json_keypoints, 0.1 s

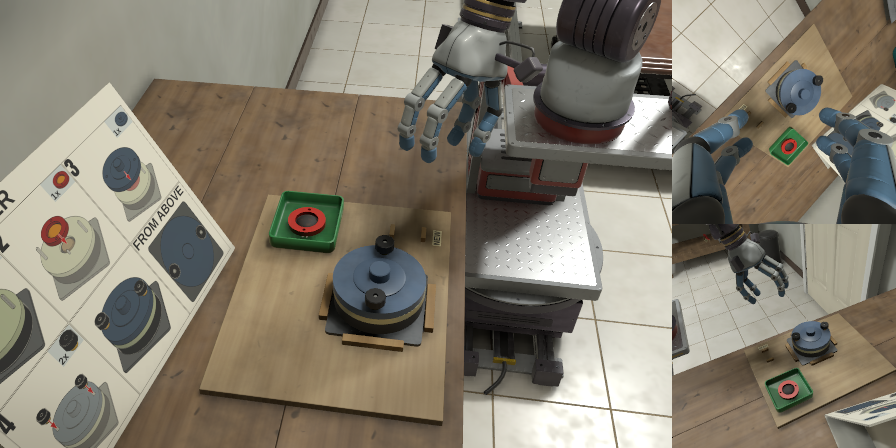R 691 -254 225, 30 -20 -93, 70 -62 36, 79, tips 19 -48 147, 18 47 146, -18 47 147, -18 -47 146. Base. Camera 1399 -283 720, -73 -11 -67, -15 99 0
{"arm": {"points": [654.6, -230.1, 336.4, 656.4, -223.5, 206.7, 725.5, -284.8, 242.4], "thumb": [18.7, -47.6, 146.7], "index": [18.4, 47.5, 146.4], "middle": [-18.4, 47.3, 146.6], "ring": [-18.4, -47.2, 146.4]}, "base": [0.0, 0.0, 0.000]}

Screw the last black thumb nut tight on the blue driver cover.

{"arm": {"points": [630.8, -216.5, 344.5, 642.7, -207.9, 215.5, 700.5, -278.6, 254.3], "thumb": [18.9, -47.9, 146.7], "index": [18.4, 47.9, 146.4], "middle": [-18.4, 47.7, 146.6], "ring": [-18.4, -47.6, 146.4]}}
